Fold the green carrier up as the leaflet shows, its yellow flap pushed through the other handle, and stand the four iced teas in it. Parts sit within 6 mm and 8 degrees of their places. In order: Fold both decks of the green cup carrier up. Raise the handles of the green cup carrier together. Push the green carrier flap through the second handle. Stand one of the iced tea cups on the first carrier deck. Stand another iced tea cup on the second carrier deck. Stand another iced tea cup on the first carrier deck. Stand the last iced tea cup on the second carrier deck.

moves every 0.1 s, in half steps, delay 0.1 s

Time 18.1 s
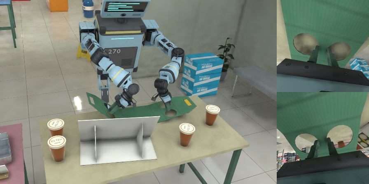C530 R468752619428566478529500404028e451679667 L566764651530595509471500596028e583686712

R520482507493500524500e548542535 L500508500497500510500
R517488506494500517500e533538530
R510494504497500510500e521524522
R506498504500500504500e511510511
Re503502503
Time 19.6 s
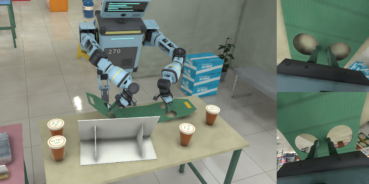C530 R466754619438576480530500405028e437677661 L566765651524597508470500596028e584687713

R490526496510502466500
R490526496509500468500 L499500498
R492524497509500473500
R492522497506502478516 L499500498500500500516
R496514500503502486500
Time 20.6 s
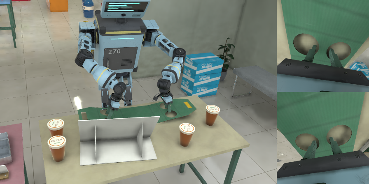C530 R463762618466593489530500404044e421677657 L566765651524597508470500595044e584687713

R509472505506518489500 L491470499502484510500
R509462507509524486493 L492462501501478514494
R501462508510526483500 L500462506501474519500
R488468507510528481500 L510466509502472521500
R474474504512530480500 L520472513502470521500
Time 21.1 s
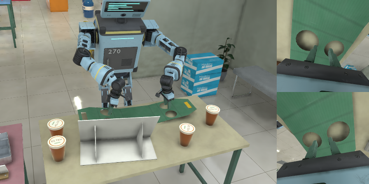C530 R464754620477597502511504401037e413674656 L565756651510599512454494588038e588684715

R462478502512530480500 L530476516502470521500
R458482502512530480500 L535480518502472521500
R460482501512530480500 L535480516502472521500
R460482501512530480500 L536480516502470521500
R460482501510530481500 L535482516504472520500
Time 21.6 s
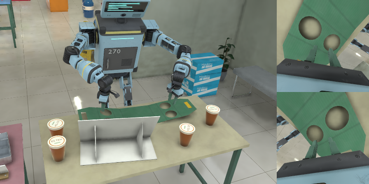C530 R454748620498599516484515403037e395673658 L573750656487598513434482573038e597684724

R458482502510530481500 L535480516504472520500
R457480500512530480500 L535478516502472521500
R459480499512530480500 L536480516502472521500
R459482499512530480500 L536480516502470521500
R461482498512528480500 L536478514502470521500
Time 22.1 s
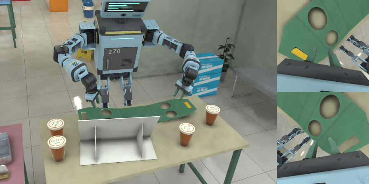C530 R443743620521595523462530413037e379674663 L583745660466594509422466553038e603684733

R459480499512530480500 L536478514502472521500
R459480499510530481500 L534480515502472521500
R458482497510530481500 L536482516502472521500
R460484497512530480500e457500528 L536484514501472519500
R460488497512530480500 L535488512502472521500
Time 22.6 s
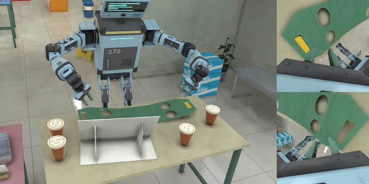C530 R432737619544587523446546430037e365675671 L592739664447585498419450530038e607684741

R462494496510528481500 L535494512502472521500
R462502496512528480500 L535500512504470520500
R464504495512530480500 L534506510504470520500
R464510497512530480500 L534508510502472521500
R466516496510530481500 L532514511501472519500
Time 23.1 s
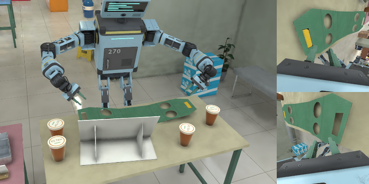C530 R422737618564575517439563451037e356678679 L602738667435574484424435507038e609686747

R464520497510530481500 L532518509501470519500
R466520496510528481500 L529520508501472519500
R467522494510528481500 L530520510501474519500
R473520496509524484500 L524518507502478516500
R478514498506520489500 L519514505501484513500
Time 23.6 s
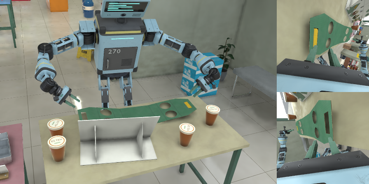C530 R413743617579561504442577475037e350682685 L610743670429562467438423488038e609691752

R486510497503512492500 L512510502501488508500
R491506499502508495500 L507506502500492504500
L504502500
hold
hold
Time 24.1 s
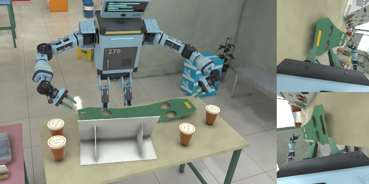C530 R410744617582557498444581482037e349683687 L612745670429558461443419483038e609692753

hold
R504510500 L497512499
R510522503 L493528498
R517538506 L488550498
R525548509 L485564495
R534542510 L474558493
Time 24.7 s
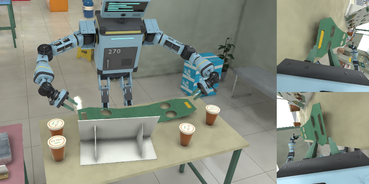C530 R413750618582557498444581482037e350686686 L611753670428558461443419483038e607697750

R539526510 L466538490
R532514511 L466520490
R525510509 L471512492
R517504504 L483506494
R512498504502500499497 L488496496500500500497
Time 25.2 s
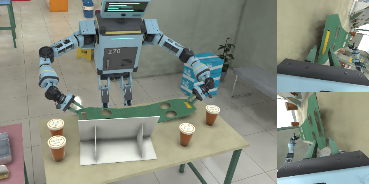C530 R421756620582557498444581482037e352688685 L603761667428558461443419483038e606700751

R512470504501500497500e496482500 L488462496501500502500e515476516
R515442505500500496494 L483426496500500504495e523460525
R519424505500500496500 L478404494498500505500
R520432507501498497500 L474410495
R515456505501498497500 L483442494499500503500
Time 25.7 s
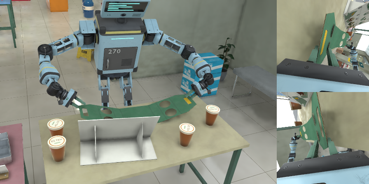C530 R425744622584555499446582483030e349682687 L598745666427556461445418484030e611691757

L493480498
hold
R500500500500500500470 L500500500500500500470
R500500500
L500500500
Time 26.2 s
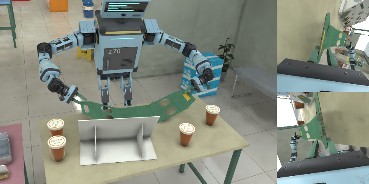C530 R427740622584554499447583483027e349682687 L596740666427556461446418484020e611690758

hold
hold
hold
hold
hold
R505478502498500505500 L495478498502500495500
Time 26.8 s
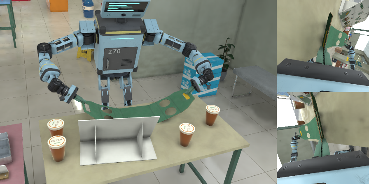C530 R427740622584554500447583483001e349682687 L596740665427555461446417484001e611690758

R515456505496500512500 L485456495504500488500
R526442507493500520500 L476442493505500481500
R535444512491500527500 L464442491507500476500
R546440514491500532500 L454440488510500470500
R552440516492500533500 L447440485510502466500
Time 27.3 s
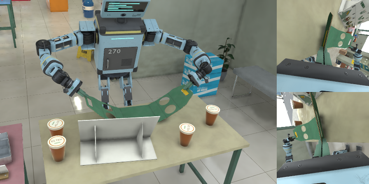C530 R432729624577564496437575480001e347675687 L591729664434566463436425481001e613684760

R561440517490500534500 L441440481512502465500
R563446518491498536500e541454456 L436444480512500465500
R568448518491498536500e553448449 L432448480512500465500
R572452523491500536500 L427450479510502466500
R576456524490500534500 L425456478510502466500
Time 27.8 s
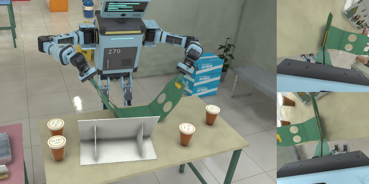C530 R450713629550586488415545473001e359661675 L573712658463588472415455474001e611672747

R578462523491498532500 L422462477511500468500
R582468523492498529500 L418468477510500470500e453458415
R586472526493498526500 L415472476507502474500e449458419
R584480527494498522500 L418480477507502480500
R579486525497500514500e592466476 L422486477506502487500
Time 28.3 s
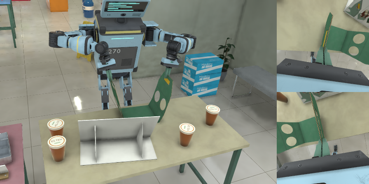C530 R469704635526595481406519470001e380650665 L554704652487597479406482471001e601663729

R572494523e576476485 L429490479
R562498521502498499521 L437494482500500500521
R550498517505498485500 L449496486497500514500
R541496512509498473538 L458494487491502527534
R536490509509500468500 L461492488490502534500
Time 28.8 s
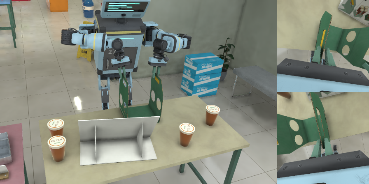C530 R488701641525595480406518470027e397647661 L535701647488597480406482471029e591662717

R533488508509500468532 L461490490491502538510
R532486509510500466500 L468490491494502539500
R529486508511500468530 L476494493496502538500
R532484509510500470500 L476496493496504538500
R537484511509500473530 L473500491496504538500
